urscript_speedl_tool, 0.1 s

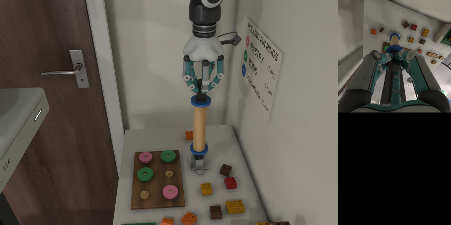R 82 394 703, 0 100 0, -56 0 -83, 24, tips 0 -19 147, 17 -9 146, 15 14 146, -6 20 147, -18 -5 146. Base. Camera 1444, -2 57 82, 100 3 0

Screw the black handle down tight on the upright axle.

speedl(in_tool([0.000, 0.000, 0.000, 0.00, 0.00, 0.00]), a=5)
rq_move(216)
set_thumb([0.000, 0.000, 0.000])
set_index([0.000, 0.000, 0.000])
set_middle([0.000, 0.000, 0.000])
set_ring([0.000, 0.000, 0.000])
set_little([0.000, 0.000, 0.000])
set_base([0.000, 0.000, 0.00])
